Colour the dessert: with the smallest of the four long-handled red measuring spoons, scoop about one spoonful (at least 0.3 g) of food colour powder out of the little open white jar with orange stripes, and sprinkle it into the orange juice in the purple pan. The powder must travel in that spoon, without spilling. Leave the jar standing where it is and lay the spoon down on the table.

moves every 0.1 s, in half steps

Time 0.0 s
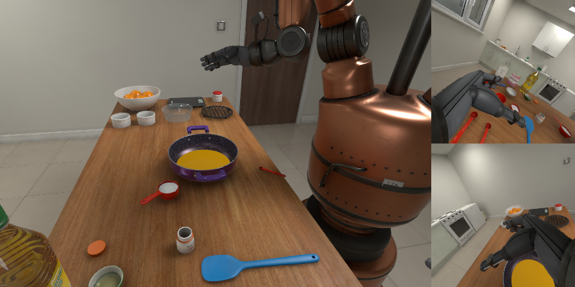C529 R497532412410537477475500597080t513490603i518589604m503590605r489590602e550450430 L568574290422519559560501580081t513510603i518411604m503411605r489410602e653506309

hold
Rm500499500
Ri498500500m500484499r500491501
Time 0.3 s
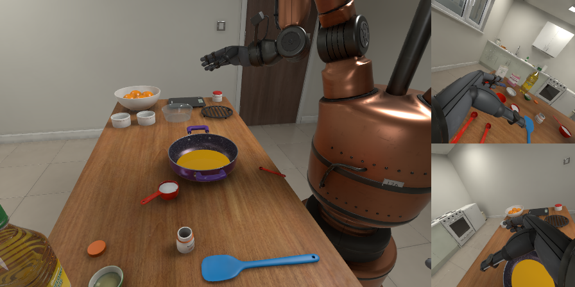C529 R497532412410537477475500597080t513490603i518589604m503588605r489590602e550450430 L568574290422519559560501580081t513510603i518411604m503411605r489410602e653506309

Ri496500500m500463488r500464495
Ri496500500m501453468r502447473
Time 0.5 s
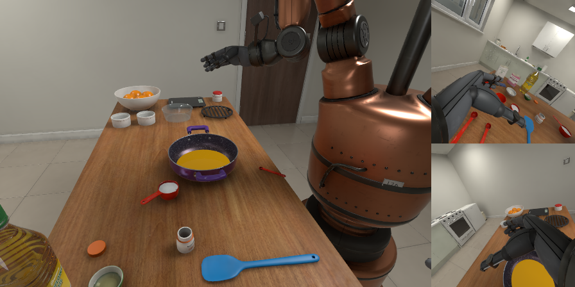C529 R497532412410537477475500597073t513490603i515589604m503561599r489564601e550450430 L568574290422519559560501580081t513510603i518411604m503411605r489410602e653506309

Ri497500500m502465463r502458456
Rm501485474
